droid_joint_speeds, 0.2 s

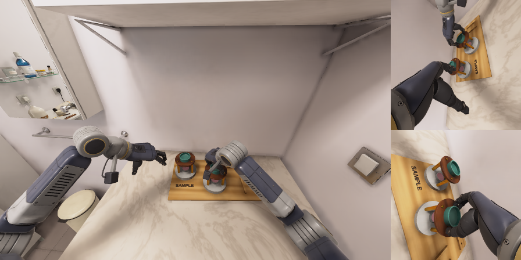R joints 19 55 -55 95 28 -87 1, 562 -65 129, 21 -26 -94, 77 64 0, 60, tips 15 7 125, 24 82 125, 6 83 125, -10 42 59, -21 40 53. L joints 61 69 -59 110 79 -83 -26, 477 211 206, 26 12 -96, -50 87 -3, 96, tips 15 12 123, 23 -106 124, 6 -106 125, -10 -40 66, -21 -39 60. Torso joints 575. Base. Camera 123 6 609, 85 5 -53, 6 -100 0

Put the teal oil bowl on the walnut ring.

[0.00, 0.00, 0.00, 0.00, 0.00, 0.00, 0.00, 0.30, 0.000, 0.000, 0.000, 0.000, 0.022, 0.000, 0.000, 0.008, 0.000, 0.001, -0.008, 0.013, -0.001, -0.008, 0.011, 0.00, 0.00, 0.00, 0.00, 0.00, 0.00, 0.00, 0.00, 0.000, 0.000, 0.000, 0.000, 0.000, 0.000, 0.000, 0.000, 0.000, 0.000, 0.000, 0.000, 0.000, 0.000, 0.000, 0.000, 0.000, 0.000, 0.00]
